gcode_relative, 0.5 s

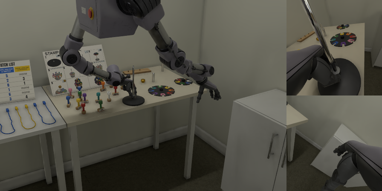R 604 17 890, 0 0 -100, 100 0 0, 96, tips 15 -12 123, 26 105 124, 5 106 125, -16 106 122, -40 102 103. L 309 360 844, 23 -27 -94, -76 -65 0, 21, tips 16 -27 124, 22 -63 126, 5 -63 125, -12 -43 55, -28 -40 51. Base. Camera -495 -1167 1608, 45 79 -41, 87 -49 1

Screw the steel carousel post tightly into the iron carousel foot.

T2 G91 G1 X1.3 Y-0.5 Z0.0 A-0.2 B-0.1 C-29.3 S5.5
